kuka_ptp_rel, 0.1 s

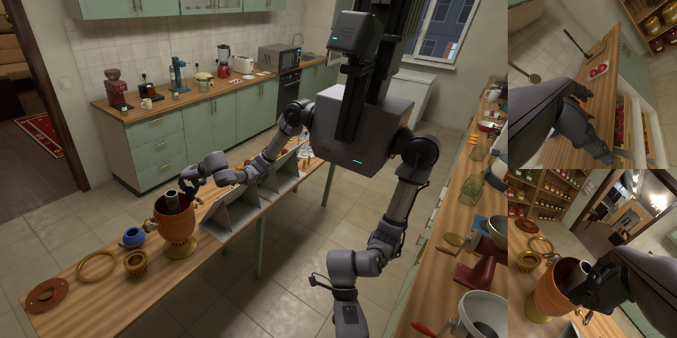R joints 6 23 117 -23 -109 60, 407 -487 396, -2 -18 -98, 32 -93 17, 29, tips 15 24 124, 22 68 125, 5 67 125, -12 43 56, -28 40 51. L joints 12 2 114 151 88 -159, 528 273 334, 4 25 -97, -83 -53 -17, 96, tips 15 12 123, 26 -105 124, 5 -106 125, -16 -106 122, -40 -102 103. Torso joints 628. Base. Camera 951 281 1117, -65 -51 -55, -64 77 4

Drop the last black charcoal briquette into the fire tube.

R: PTP_REL {A1 0.80, A2 3.68, A3 -1.44, A4 4.09, A5 0.84, A6 0.68}
R: GRIP(13.8)
L: PTP_REL {A1 -0.03, A2 0.12, A3 0.04, A4 0.08, A5 0.04, A6 0.01}
